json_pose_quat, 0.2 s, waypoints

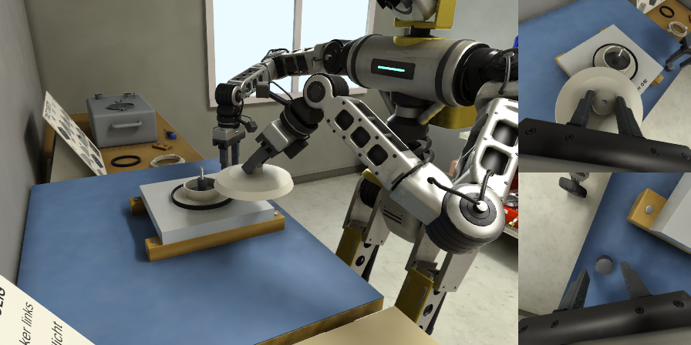R 318 -377 45, 0 0 -100, 82 57 0, 52. L 425 -36 183, 35 -57 -74, -85 -52 0, 35. Base. Camera 778 603 457, -46 -81 -37, -87 49 1
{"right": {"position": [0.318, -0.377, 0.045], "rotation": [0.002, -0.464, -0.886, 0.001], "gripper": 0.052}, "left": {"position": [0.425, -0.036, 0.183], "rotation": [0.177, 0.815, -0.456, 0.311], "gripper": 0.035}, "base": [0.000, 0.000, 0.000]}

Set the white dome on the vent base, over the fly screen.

{"right": {"position": [0.318, -0.378, 0.045]}, "left": {"position": [0.444, -0.086, 0.197], "rotation": [0.181, 0.807, -0.469, 0.310], "gripper": 0.030}}
